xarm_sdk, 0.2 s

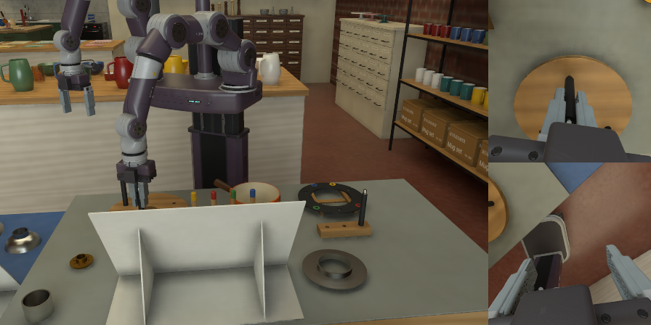R 318 -280 290, 0 1 -100, 0 -100 -1, 94. L 487 77 104, -1 0 -100, 22 -98 0, 15. Base. Camera 1298 762 645, -84 -38 -38, -41 91 -1
right.set_servo_cartesian([317.9, -279.6, 290.5, -179.6, -0.1, 0.0])
right.set_gripper_position(850)
left.set_servo_cartesian([487.1, 76.8, 104.4, -179.9, 0.3, 12.8])
left.set_gripper_position(136)
base.move(0.0, 0.0, 0.0)

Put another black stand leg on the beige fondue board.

right.set_servo_cartesian([317.9, -279.5, 290.5, -179.6, -0.1, 0.0])
left.set_servo_cartesian([487.6, 77.3, 94.3, -179.9, 0.2, 12.8])
left.set_gripper_position(2)
base.move(-0.1, 0.0, 0.0)
